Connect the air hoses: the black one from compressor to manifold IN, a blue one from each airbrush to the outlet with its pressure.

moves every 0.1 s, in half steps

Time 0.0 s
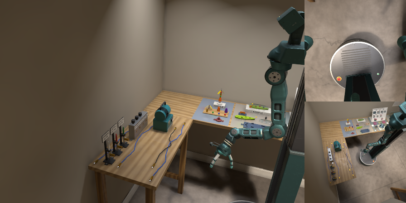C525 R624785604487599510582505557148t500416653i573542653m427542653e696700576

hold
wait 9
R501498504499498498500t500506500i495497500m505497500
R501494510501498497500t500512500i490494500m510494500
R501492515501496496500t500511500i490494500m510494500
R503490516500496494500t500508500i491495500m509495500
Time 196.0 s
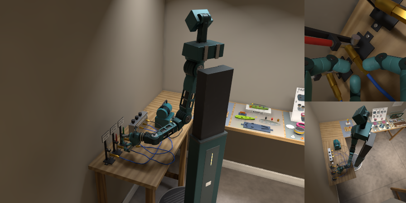C525 R458753608429567521564574479023t500482635i518511637m483510637e559709630

R549464519498490494500t500498501
R566476543497482492500
R577488562497478491500
R579498568497476491500
R572512568499478490500
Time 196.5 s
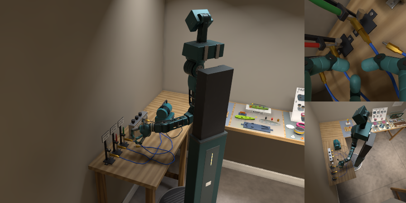C525 R476750621433574507573568490022t500481636i517510637m483510637e582709645

R563524561499480492500
R551536548500484494500
R538546536502488493500
R522546522502492495500
R509540514501496496500
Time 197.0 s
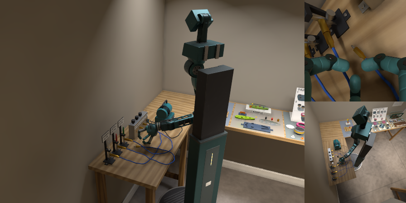C525 R487760631437578500578563499022t500481636i517510637m483510637e598705645

R500532506
R495526504
R494522500
R493518498
R495512498501500502500
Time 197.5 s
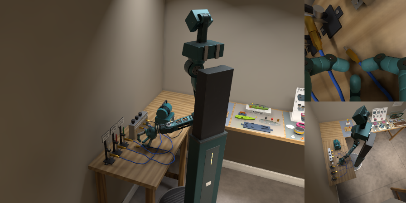C525 R486766632437578500578563499022t500481636i517510637m483510637e596706644

R497506499
R500504500
hold
hold
hold
R489510499
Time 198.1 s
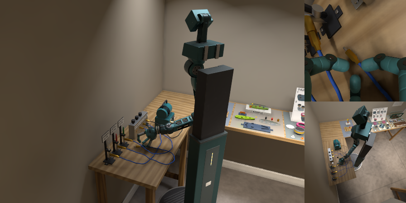C525 R486767632437578500578563499022t500481636i517510637m483510637e595707644

R480520498500498500500
R480522496
R484516497500498500500
R489510499
R494506502
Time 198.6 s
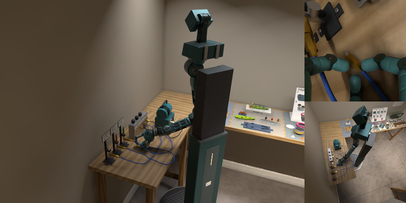C525 R481771631437578499578563500022t500481636i517510637m483510637e589708642

hold
hold
hold
R499504498t500504500i496498500m505497499
R499506498
Rt500504500i496498500m504497500
